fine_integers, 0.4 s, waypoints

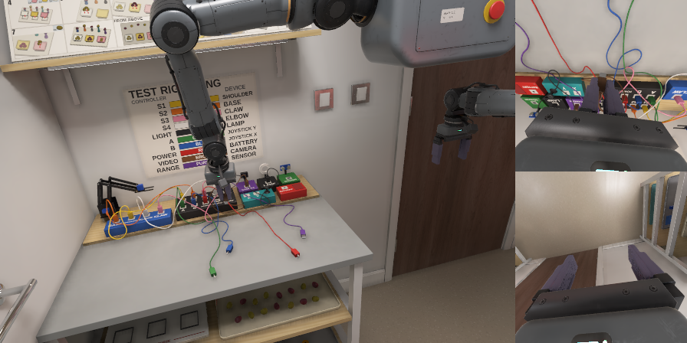R 175 -260 961, 0 0 -100, 0 100 0, 94. L 251 535 935, 28 -5 -96, 16 99 0, 15. Base. Camera -687 553 1431, 90 -13 -41, -19 -98 -10
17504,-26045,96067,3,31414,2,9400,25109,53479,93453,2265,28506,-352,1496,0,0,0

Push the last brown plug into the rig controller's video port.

17473,-26036,96044,1,31416,-1,9400,32386,55417,94114,395,24354,-187,0,2,11,0
